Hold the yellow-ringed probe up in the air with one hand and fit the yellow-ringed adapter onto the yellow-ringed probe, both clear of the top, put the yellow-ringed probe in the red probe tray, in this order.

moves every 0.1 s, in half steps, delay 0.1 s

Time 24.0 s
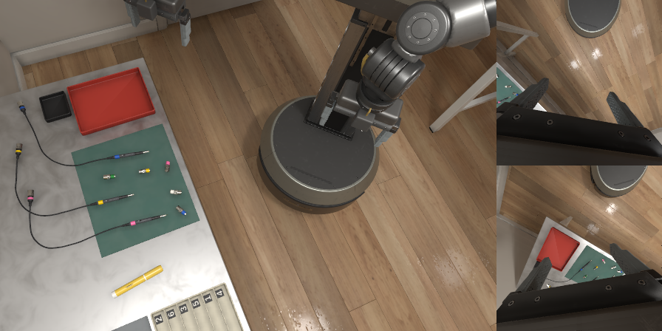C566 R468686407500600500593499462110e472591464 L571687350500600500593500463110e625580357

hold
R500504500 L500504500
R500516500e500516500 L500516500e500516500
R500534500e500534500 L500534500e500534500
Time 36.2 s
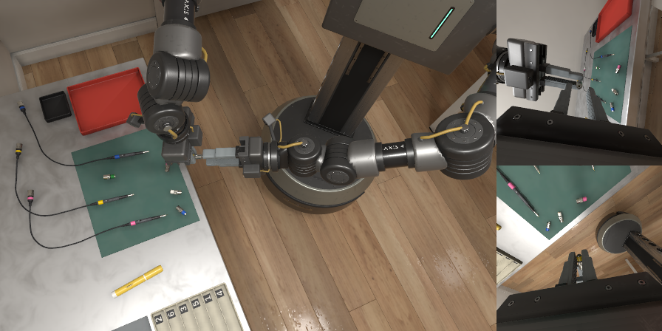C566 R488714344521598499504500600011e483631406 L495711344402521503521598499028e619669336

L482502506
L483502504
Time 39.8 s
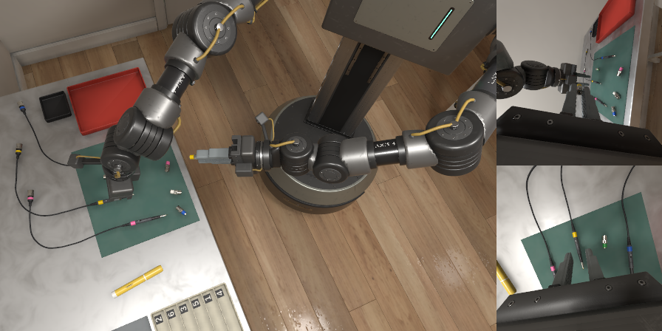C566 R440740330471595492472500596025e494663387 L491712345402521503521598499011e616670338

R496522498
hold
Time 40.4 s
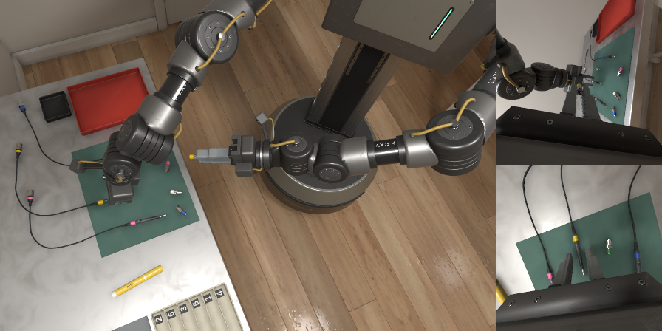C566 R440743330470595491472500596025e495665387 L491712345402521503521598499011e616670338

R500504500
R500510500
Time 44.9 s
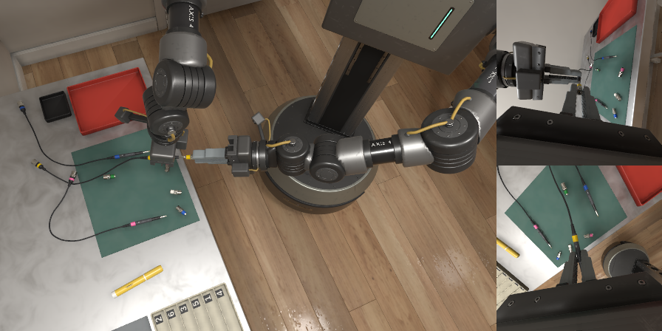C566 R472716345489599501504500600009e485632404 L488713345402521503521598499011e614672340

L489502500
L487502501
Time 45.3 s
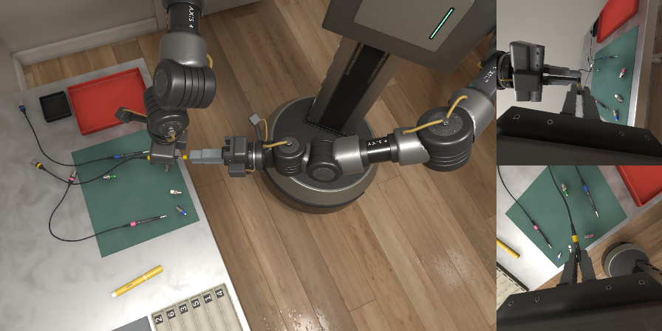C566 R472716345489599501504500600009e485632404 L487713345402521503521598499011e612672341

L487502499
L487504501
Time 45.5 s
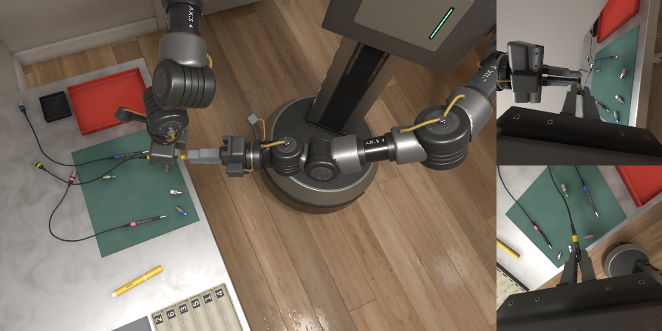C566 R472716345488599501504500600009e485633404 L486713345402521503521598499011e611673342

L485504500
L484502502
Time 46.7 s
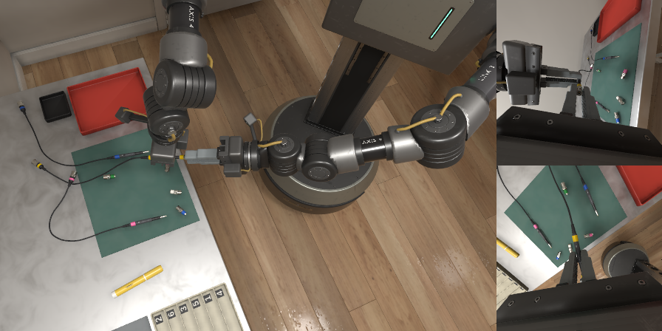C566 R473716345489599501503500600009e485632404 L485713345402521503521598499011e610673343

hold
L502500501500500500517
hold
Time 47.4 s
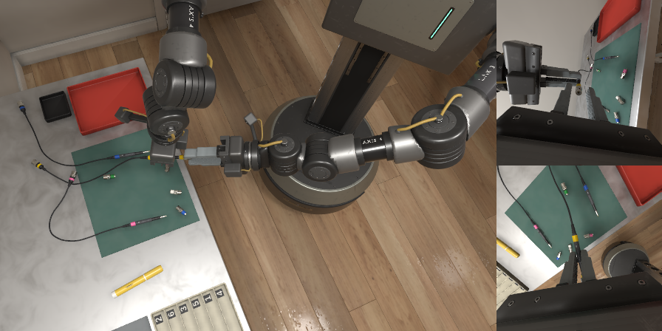C566 R472716345489599501504500600009e485632404 L485714345402521503521598499028e611673343

R490502504 L520494500
R477500519499494502500 L541486500
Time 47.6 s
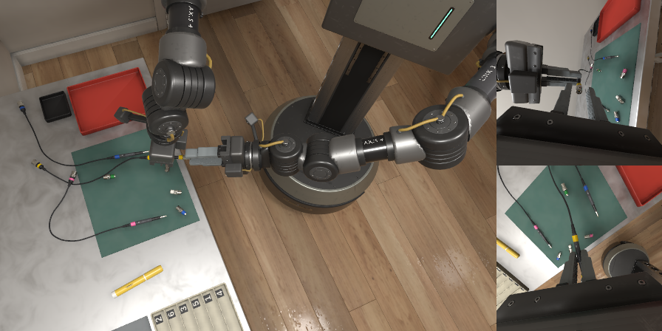C566 R472716345489599501504500600009e485633404 L486713345402521503521598499028e611673342

R463494537498490504500 L562476498
R449486561497482507500 L579464498
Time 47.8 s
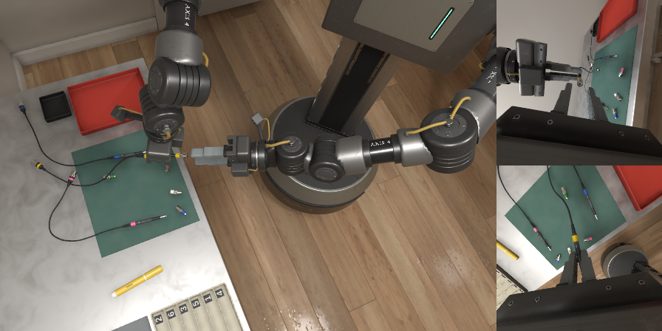C566 R468716348488599500500500600009e482632408 L492711344402521503521598499028e617669337

R440482581495476511500 L587460499500502500500
R436482597497472512500 L574466499
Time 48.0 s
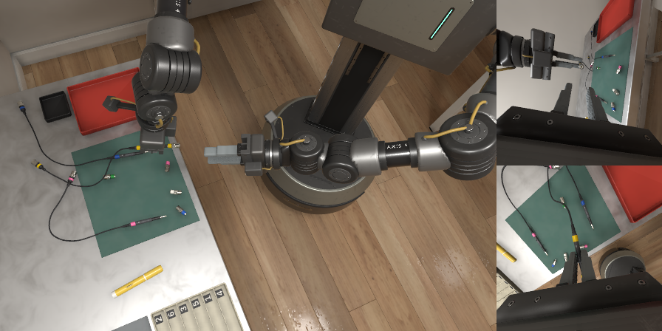C566 R462715355485599497493501600009e477631416 L500707344402521503521598499028e624664332

R434486600497472512500 L552476500
R436502597497474512500e456500610 L523488501
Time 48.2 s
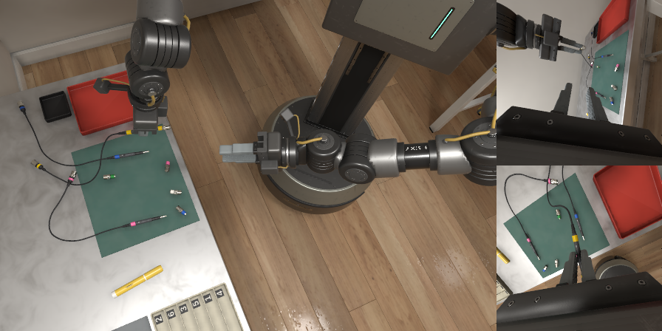C566 R456713365481598495483502599009e472630427 L506705344402521503521598499028e629661330

R435522592497476512500 L509494499
R439542589500480511500
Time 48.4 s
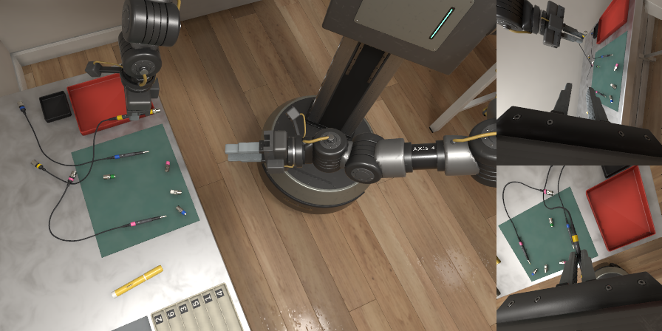C566 R450715374478597492475502597009e468631438 L507704344402521503521598499028e630660329

R441556588501482509500e461560594
R445564585501484509500e463576593 L500500500
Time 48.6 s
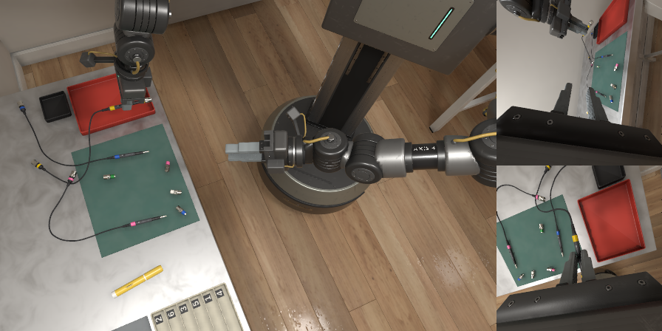C566 R444720382475596491469501595009e464636447 L507704344402521503521598499028e630660329

R447568580499484508500e470582594
R455574566500488506500e480576574
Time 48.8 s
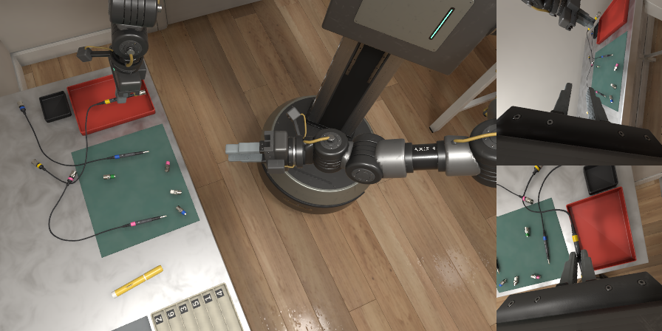C566 R440725388474596489465501594009e462640452 L507704344402521503521598499028e630660329

R465580553500492504500e487570553
R476578536e491562531
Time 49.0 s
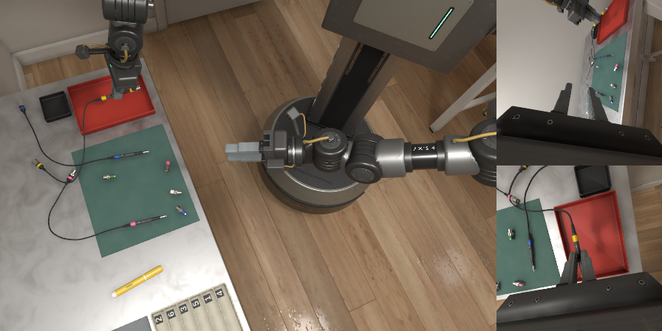C566 R436732395472595488461500592009e460647459 L507704344402521504521598499028e630660329

R486572522e495546517
R493556512e497532507
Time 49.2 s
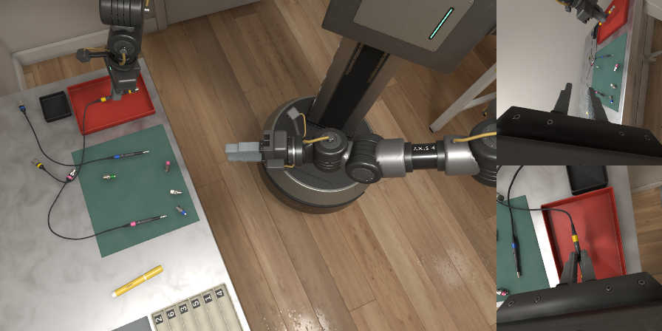C566 R433742398472595488460500592009e459656463 L507704344402521504521598499028e630660329

R498538506499500502500e498522504
R499520502
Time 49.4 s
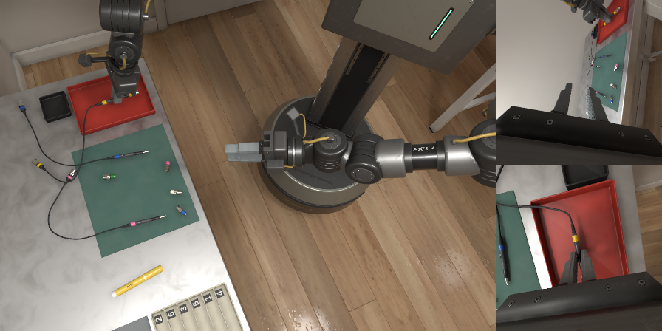C566 R433746399471595488460499592009e459658463 L507704344402521503521598499028e630660329

R502512501
hold
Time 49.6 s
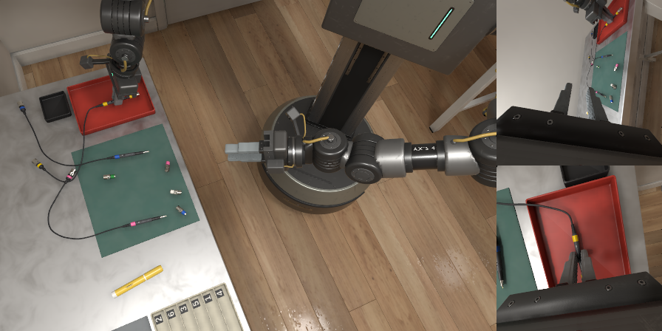C566 R433747399471595488460500592009e459659464 L507704344402521504521598499028e630660329

hold
R500500500
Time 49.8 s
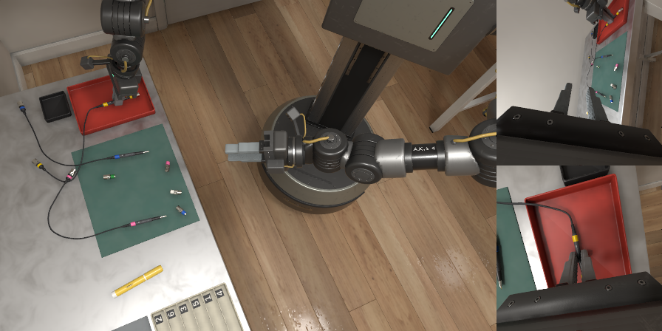C566 R433747399471595488460500592009e459659463 L507704344402521504521598499028e630660329

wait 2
R500500500500500500519
hold
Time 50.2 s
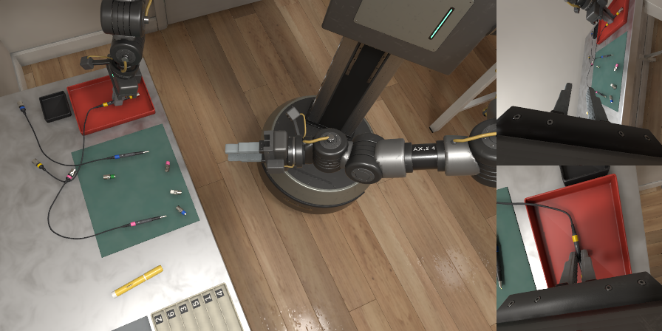C566 R433748399471595488460500592013e459659463 L507704344402521504521598499028e630660329

hold
hold
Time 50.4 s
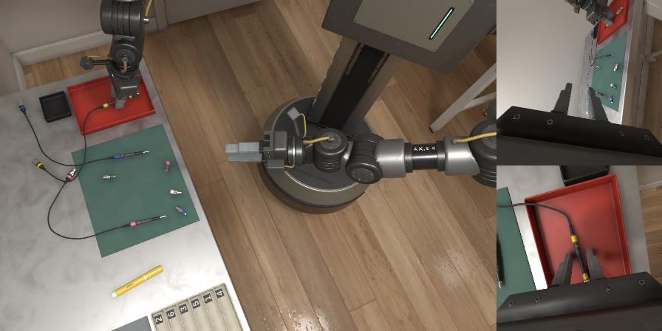C566 R433748399471595488460500592028e459659463 L507704344402521504521598499028e630660329

R502490501
R502476501
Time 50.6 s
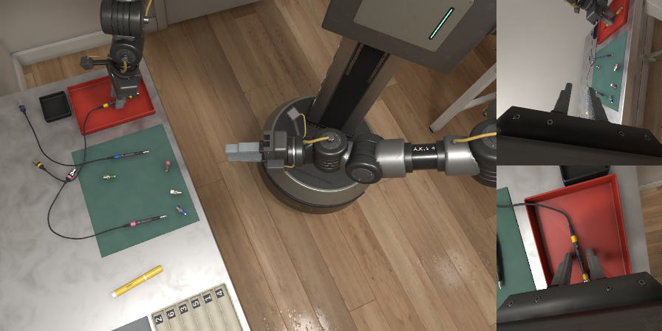C566 R433747399471595488460500592028e459659464 L507704344402521504521598499028e630660329

R500452500
R501426498
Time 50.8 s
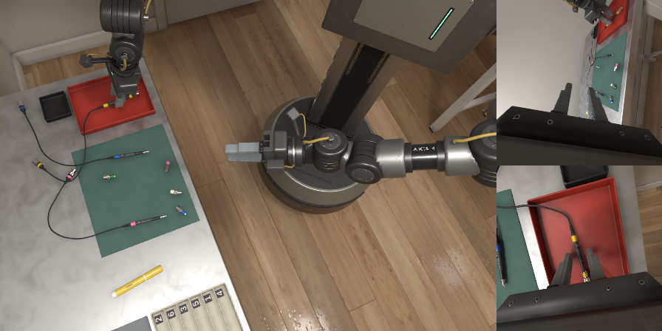C566 R433743399471595488460500592028e459658465 L507704344402521504521598499028e630660329

R501404498
R503396499
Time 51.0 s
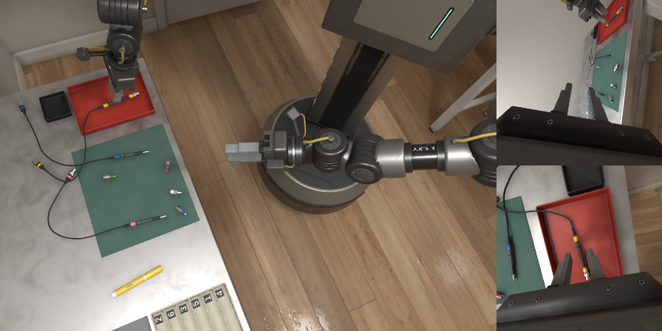C566 R433734399471595488460500592028e459655466 L507704344402521504521598499028e630660329

R500410500
R500434500e504470502
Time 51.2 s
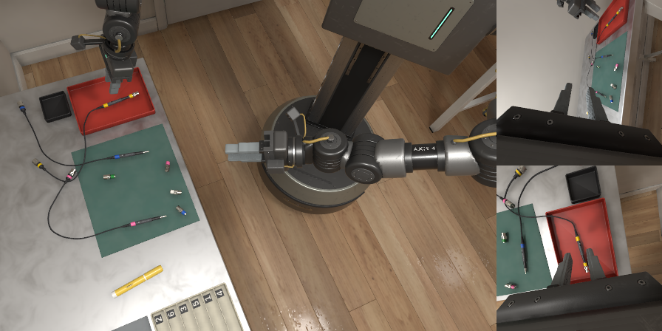C566 R433727399471595487460500592028e459654466 L507704344402521504521598499028e630660329

R500460500
hold
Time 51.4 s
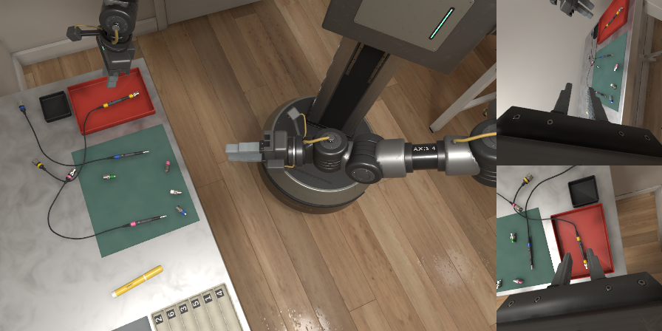C566 R433721399471595488460500592028e460650466 L507704344402521504521598499028e630660329

hold
hold
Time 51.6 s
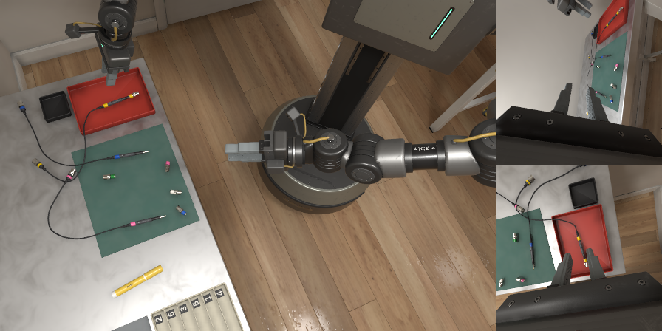C566 R433720399471595488460500592028e460650466 L507704344402521504521598499028e630660329

hold
hold
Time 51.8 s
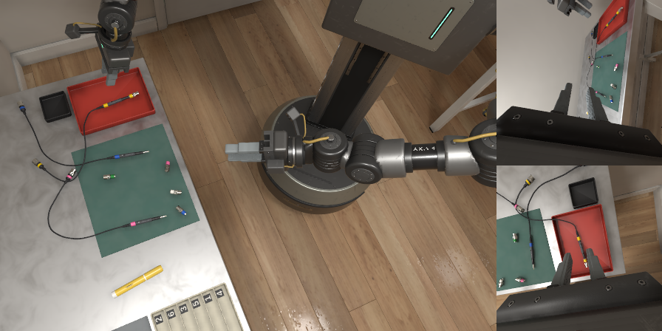C566 R433720399471595488460500592028e460650466 L507704344402521504521598499028e630660329

hold
hold
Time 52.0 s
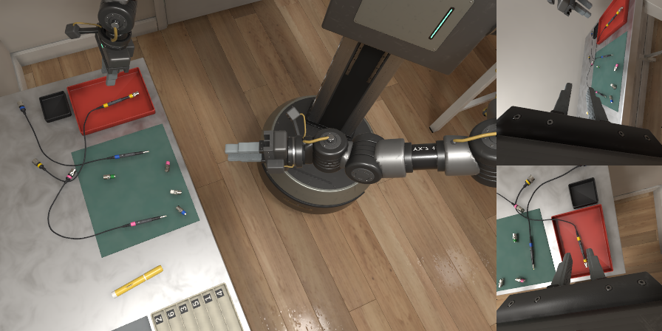C566 R433720399471595488460500592028e460650466 L507704344402521504521598499028e630660329

hold
hold
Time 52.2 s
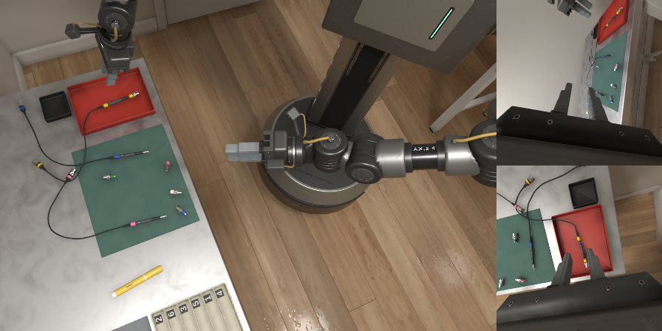C566 R433720399471595488460500592028e460650466 L507704344402521504521598499028e630660329

hold
hold
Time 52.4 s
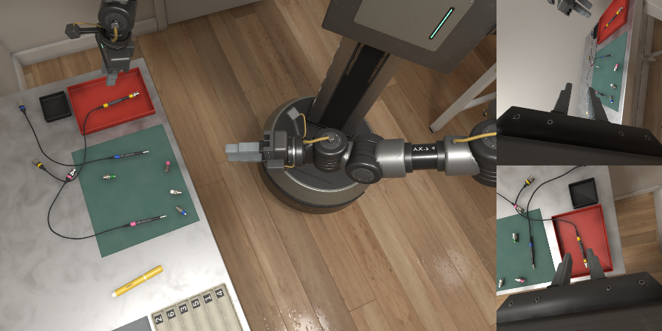C566 R433720399471595488460500592028e460650466 L507704344402521504521598499028e630660329

done
